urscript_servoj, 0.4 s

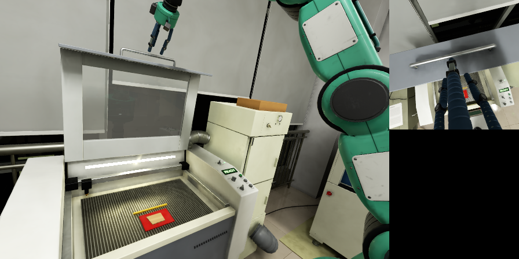R joints -10 30 -7 56 -7 61 -19, 994 129 875, 65 0 -76, 38 -87 33, 58. Torso joints 256. Camera 61 487 710, 79 -57 -23, -55 -82 13
servoj([-0.1669, 0.5307, -0.1266, 0.9809, -0.1275, 1.0582, -0.3310])
rq_move(139)
set_torso([0.256])

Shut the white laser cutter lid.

servoj([-0.1615, 0.5826, -0.1343, 0.9099, -0.1219, 1.0573, -0.3404])
rq_move(145)
